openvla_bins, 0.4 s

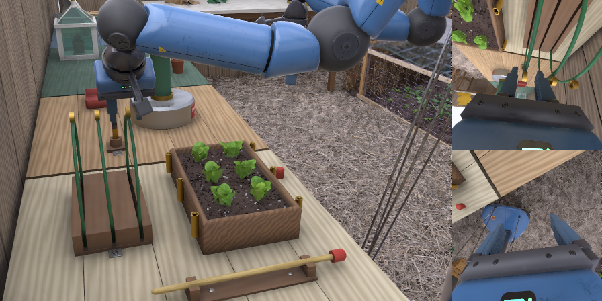R 170 -209 1244, -6 90 43, -4 -44 90, 94. L -187 -72 848, -17 50 85, -96 12 -27, 36. Base. Camera 522, 1 -90 -43

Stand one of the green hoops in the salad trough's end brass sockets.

128 128 128 128 128 128 255 127 132 133 128 128 128 99 128 128 128
